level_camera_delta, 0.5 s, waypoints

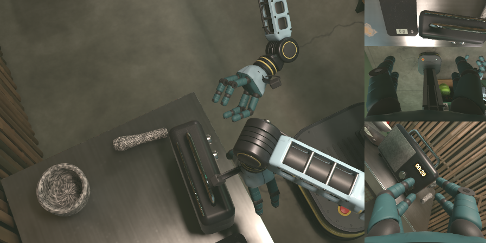R 15 1321 561, -68 -3 -73, -44 -78 45, 40, tips 19 -28 131, 19 28 131, -19 28 131, -19 -28 131. L 61 1147 325, 0 100 0, -42 0 91, 112, tips 19 66 131, 19 -66 131, -19 -66 131, -19 66 131. Camera 2284, -7 93 37, 100 7 0

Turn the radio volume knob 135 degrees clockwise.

R529534419500555478500t500500500i500500500m500500500r500500500 L501500499500500500500
